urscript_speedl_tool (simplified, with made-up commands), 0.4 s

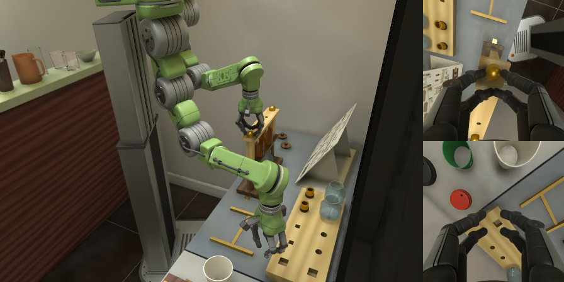R 121 747 633, 0 100 0, -44 0 90, 24, tips 19 -20 146, 18 20 147, -18 20 146, -18 -20 147. L 119 604 1086, 2 100 7, -96 0 28, 22, tips 18 19 146, 18 -20 146, -18 -5 141, -18 6 141. Base. Camera 878, -3 51 86, 100 6 0

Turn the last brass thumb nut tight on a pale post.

right: speedl(in_tool([0.000, 0.000, 0.000, 0.00, 0.00, 0.00]), a=5)
right: rq_move(207)
right: set_thumb([0.000, 0.000, 0.000])
right: set_index([0.000, 0.000, 0.000])
right: set_middle([0.000, 0.000, 0.000])
right: set_ring([0.000, 0.000, 0.000])
left: speedl(in_tool([0.000, -0.001, 0.005, 0.00, 0.00, 0.00]), a=5)
left: rq_move(242)
left: set_thumb([0.000, -0.025, -0.019])
left: set_index([0.000, 0.025, -0.025])
left: set_middle([0.000, 0.023, -0.016])
left: set_ring([0.000, -0.023, -0.018])
set_base([0.000, 0.000, 0.000])
